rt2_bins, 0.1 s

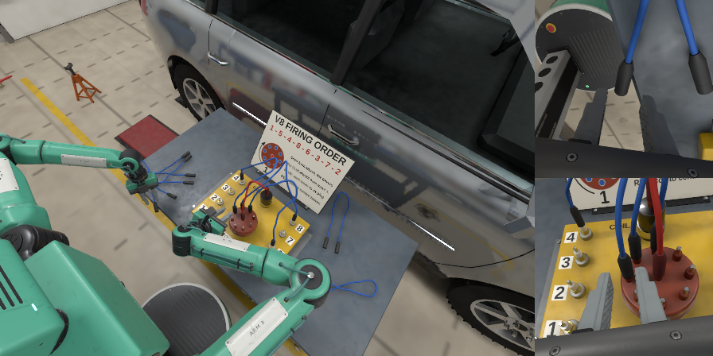R 509 33 193, 81 9 -58, 11 -99 0, 22. L 374 365 57, -16 -33 -93, 90 -43 0, 32. Base. Camera 305 -279 1023, 43 30 -85, 64 -76 6

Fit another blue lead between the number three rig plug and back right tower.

0 128 128 128 128 128 128 203 127 127 124 130 127 128 180 128 128 128
